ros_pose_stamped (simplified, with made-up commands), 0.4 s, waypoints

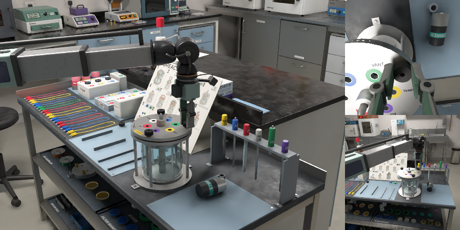R 714 -443 998, 0 0 -100, -12 -99 0, 24. Base. Camera -18 -1361 1501, 55 75 -38, 80 -60 -2
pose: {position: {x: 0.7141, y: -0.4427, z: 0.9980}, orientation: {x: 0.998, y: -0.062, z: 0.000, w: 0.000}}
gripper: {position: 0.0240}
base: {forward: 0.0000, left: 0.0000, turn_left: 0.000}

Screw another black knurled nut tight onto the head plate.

pose: {position: {x: 0.7148, y: -0.4434, z: 0.9980}, orientation: {x: 0.982, y: -0.188, z: 0.000, w: 0.000}}
gripper: {position: 0.0000}
